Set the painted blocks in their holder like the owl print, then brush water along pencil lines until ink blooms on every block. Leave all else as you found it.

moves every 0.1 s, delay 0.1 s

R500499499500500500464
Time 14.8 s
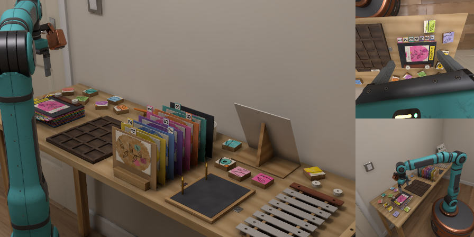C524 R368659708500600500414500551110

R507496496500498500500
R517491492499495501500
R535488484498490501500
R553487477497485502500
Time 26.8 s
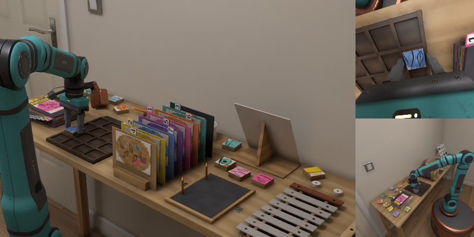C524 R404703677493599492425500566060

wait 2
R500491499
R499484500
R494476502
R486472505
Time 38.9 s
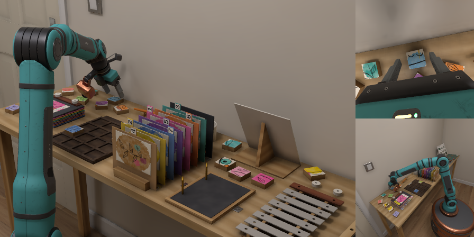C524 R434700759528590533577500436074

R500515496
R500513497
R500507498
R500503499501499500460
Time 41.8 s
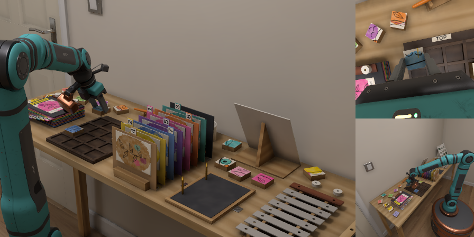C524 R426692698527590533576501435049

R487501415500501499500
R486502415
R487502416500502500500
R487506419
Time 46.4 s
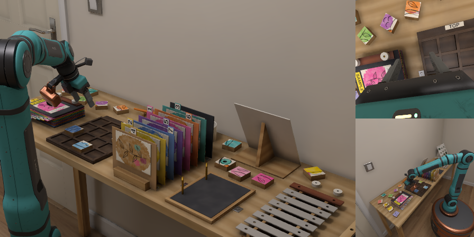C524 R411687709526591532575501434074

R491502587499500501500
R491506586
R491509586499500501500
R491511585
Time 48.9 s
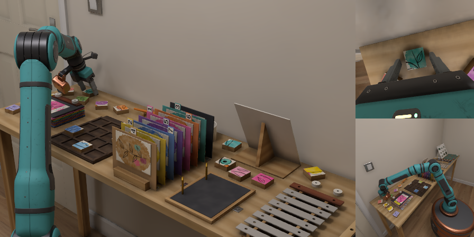C524 R404705781525593528575500434064

R500498499500500500490
R501498499500500500490
R500498499501500500490
hold
R500498499
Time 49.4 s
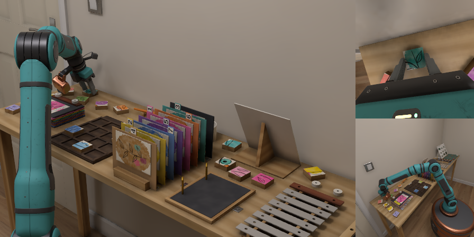C524 R404705781525593528575500434049

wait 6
R501498498
R501497498
hold
hold
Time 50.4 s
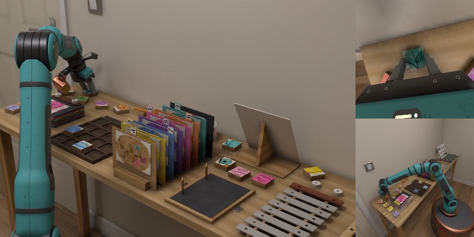C524 R404705781525593529575500434049

hold
R503490491500502500500
R505481481499505500500
R510474462499511501500
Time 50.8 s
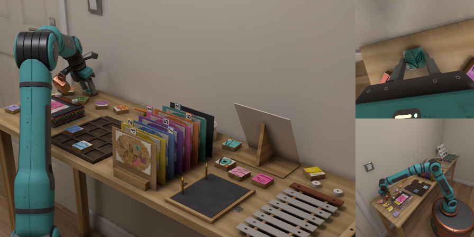C524 R404704780525593528574500433049

R514472445499516501500
R518475432499520501500
R519478425499522501500
R519483422499524501500
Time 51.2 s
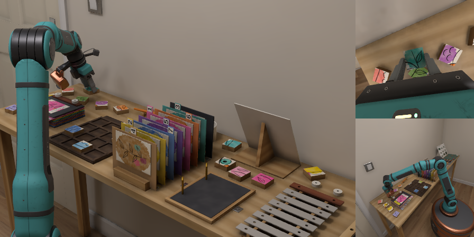C524 R409696763528593523562501421049

R518487421499525501500
R517489421499525500500
R516491420500526500500
R515493420500526499500
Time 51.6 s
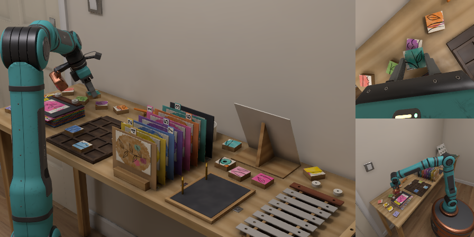C524 R414692738533593514538501408049

R514495420500527499500
R513497420499527499500
R513498420499527499500
R512499419499527499500
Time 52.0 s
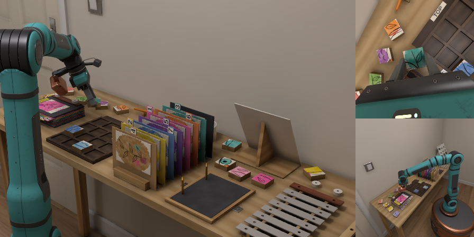C524 R419691712536593504510501400049

R512500419499526500500
R511501419499526500500
R511502419499526500500
R511503419499526500500
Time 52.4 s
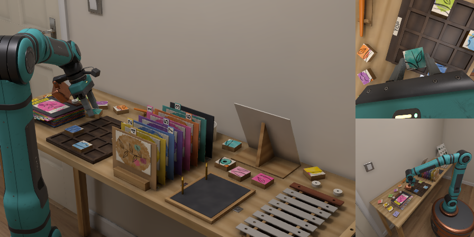C524 R423691686536593493480501402049

R510503419499525500500
R510503419499525500500
R510504419500524500500
R510507421499523499500
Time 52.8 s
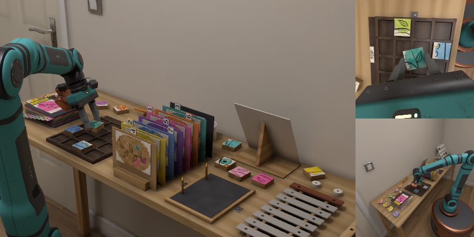C524 R426692660533593483454500411049

R509511427499520499500
R506516443499516500500
R504519460500511500500
R502515478
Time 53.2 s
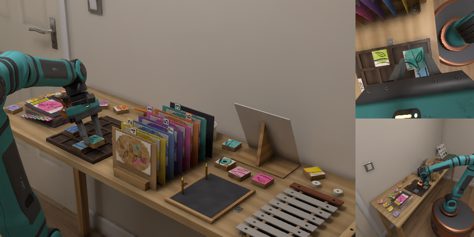C524 R429696638529593476436500423049

hold
hold
hold
hold
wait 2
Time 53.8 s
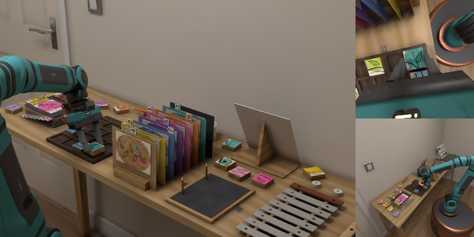C524 R429699635528593475433500426049

R499500500
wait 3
R499502499
R499505499
R499509499
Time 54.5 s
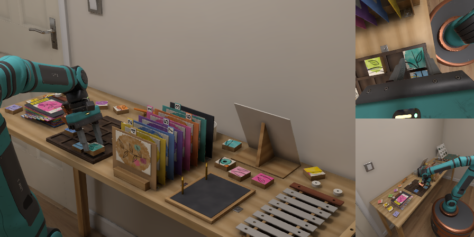C524 R429700635528593475433500426049

R499510499
R499508499
R499504499499500500511
hold
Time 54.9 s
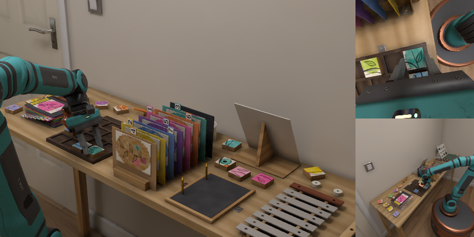C524 R429703635528593475433500426049

hold
hold
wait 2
R500492499
R500483499
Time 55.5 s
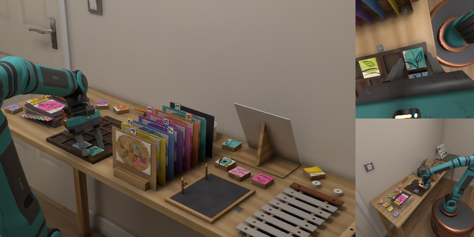C524 R429703635528592474433500426060

R503466499501500501500
R507452498502500501500
R516438497503500503500
R525431496504500504505
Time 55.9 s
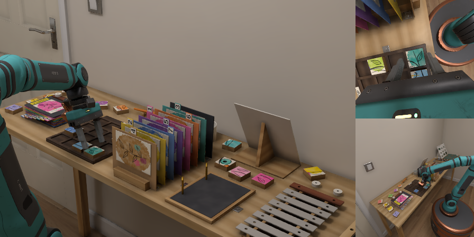C524 R430695635527593475433500426060

R535430494505499506500
R542432492505499506500
R550436489506499506500
R556442487506499506500
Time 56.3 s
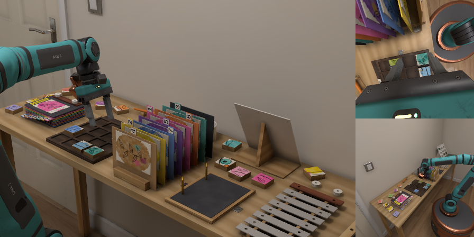C524 R439673633522596480434500425065

R561451483505499506500
R564460481505499506500
R566470478505499505500
R568478475505498505500
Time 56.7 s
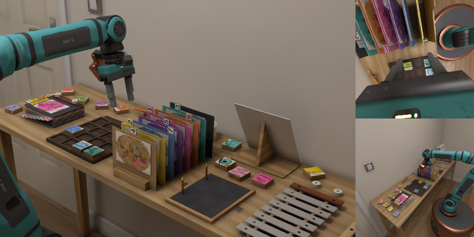C524 R458656629514598487435499424065

R570486471505498505500
R572493469505498505500
R574500467506499505500
R574506465506499505500
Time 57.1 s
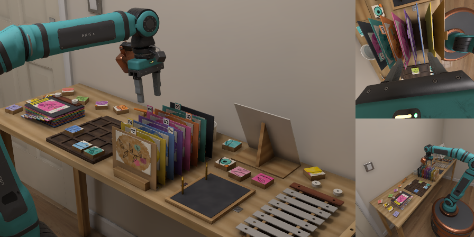C524 R480650621507599493436500423065

R574512464506499505500
R573516463506499506500
R573522465506499506500
R573526467506499505500
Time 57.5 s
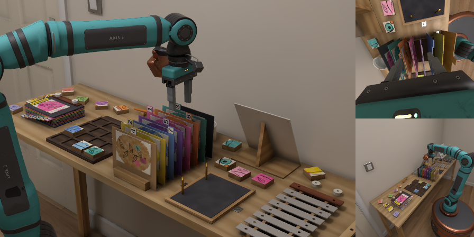C524 R503653610501600501437501422065

R571534471504499504500
R569541476503498502500
R562547484500498501500
R554551492498497499500
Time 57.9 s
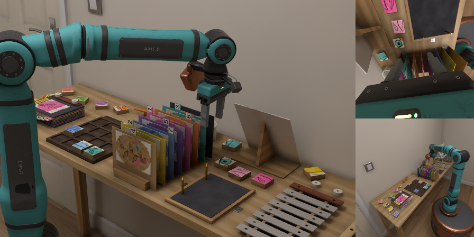C524 R527663600495600507438502421065

R542552499497497497500
R531551504496497496500
R522549506496498496500
R515548507496498496500
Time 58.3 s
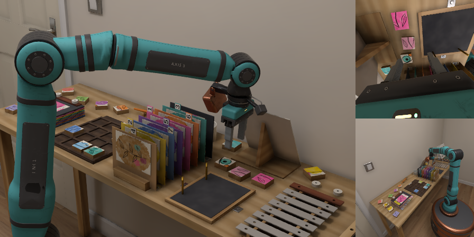C524 R543680599496600504441501419065

R510546506497498497500
R506543504
R503532502
R501518501499500499500
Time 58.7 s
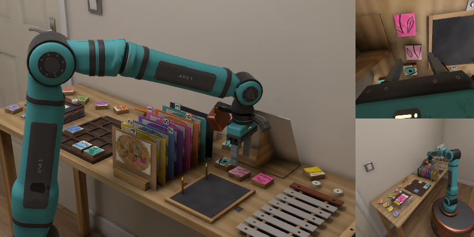C524 R547695601499600500443500418065

hold
hold
hold
R498500500
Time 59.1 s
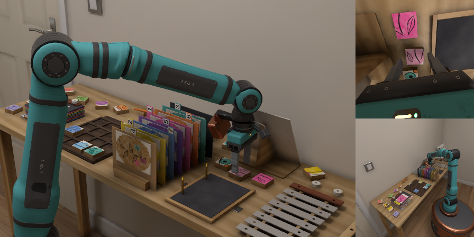C524 R548700601500600499443499418065

R497506501
R497513502501501500500
R497515502
R498513501
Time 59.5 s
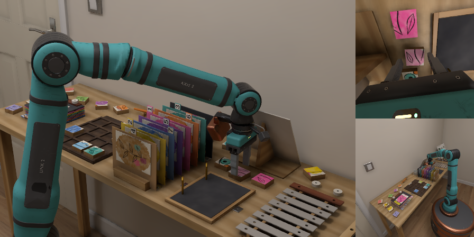C524 R547703602500600500442500418065

R498508500
R498504500500500500460
R499501500500500500460
R499499500500500500460
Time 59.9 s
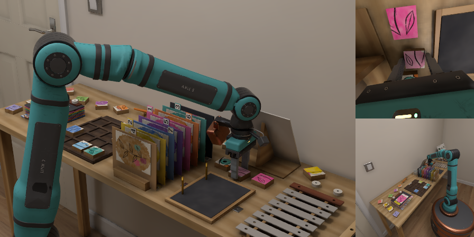C524 R547706602500600500442500419049

R499499500500500500490
R499499500500500500490
R499499499500500500490
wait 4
R498483499500501500500
R496466498501503501500
R491444496502508502500
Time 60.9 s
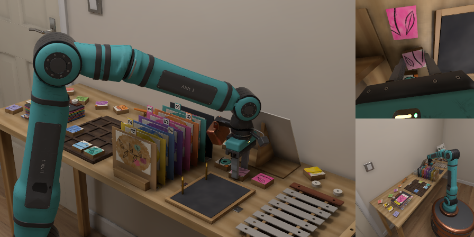C524 R547705602500600500442500419049

R486430494504513504500
R478424493505519505500
R472423495506523505500
R463428500505526505500
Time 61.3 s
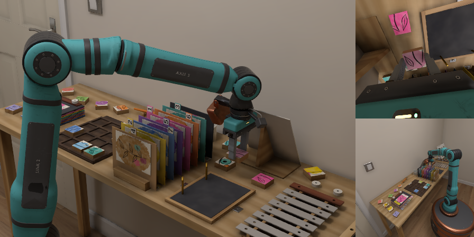C524 R543686600497600504432501427049

R456433506505527504500
R448442514503528502500
R442450521501527501500
R437458528499526501500
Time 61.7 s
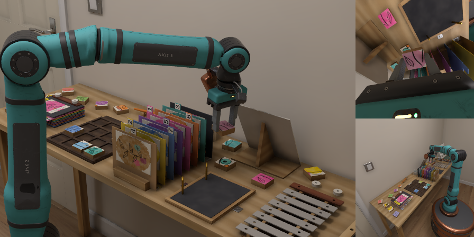C524 R531664601495599511413501450049

R434465532498526500500
R432473535497525500500
R431479537497525500500
R429485538497524500500
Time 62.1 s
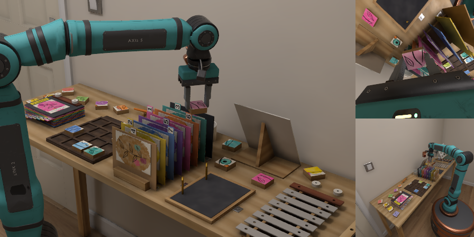C524 R510652611498600509403500477049

R428490539497524501500
R427496538497525501500
R427502538498525501500
R428508536498526501500
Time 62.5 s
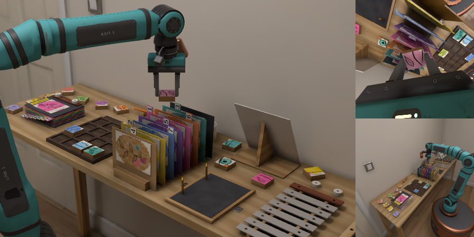C524 R488648624500600505400500505049

R429515535498526501500
R431523533498526501500
R433531531498527501500
R436540527499526501500
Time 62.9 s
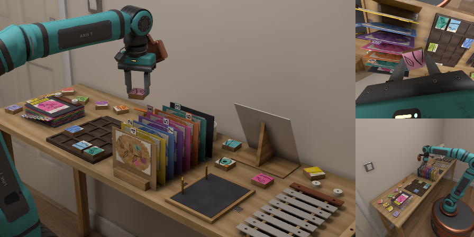C524 R465652636501600502406500534049

R441548524499526501500
R450557519499522501500
R461565514499518501500
R475574509500511501500
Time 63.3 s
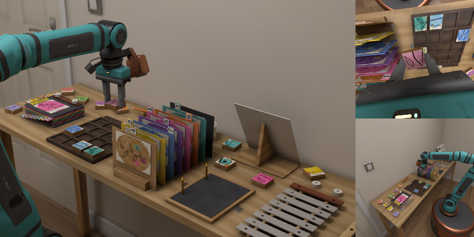C524 R445667644501600500419501559049

R487578504500506501500
R495572501
R498559499
R499536499
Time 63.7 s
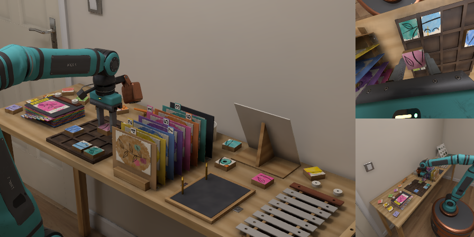C524 R439691646500600499426500567049

R499518499
hold
hold
hold
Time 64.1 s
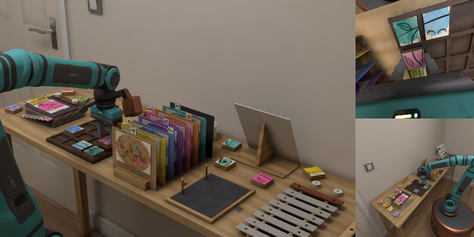C524 R439700646500600500426500567049

hold
R499501498
R499504498501501500500
R499507498
R499509499
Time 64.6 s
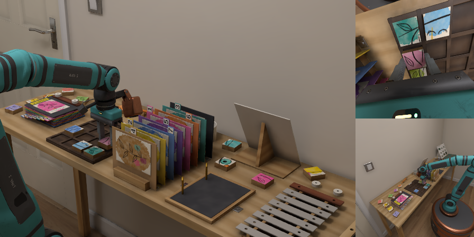C524 R439701646500600500426500567049

R500507499500500500500
R500504499500500500511
hold
hold
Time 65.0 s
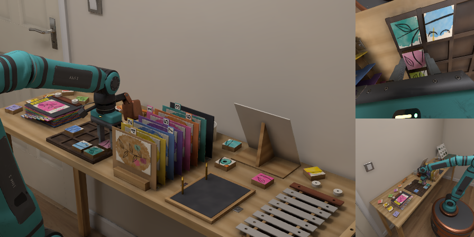C524 R439704646500600500426500567050

hold
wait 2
R499492500
R500482500
R501465499
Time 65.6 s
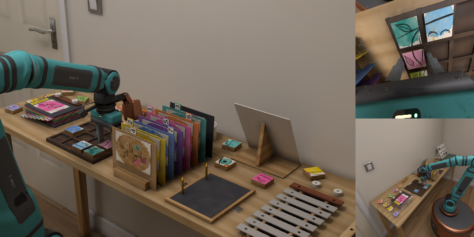C524 R439703646500600500426500567060

R504449499500500499500
R510433498501500497500
R517423497502500496514
R526419494503500494500
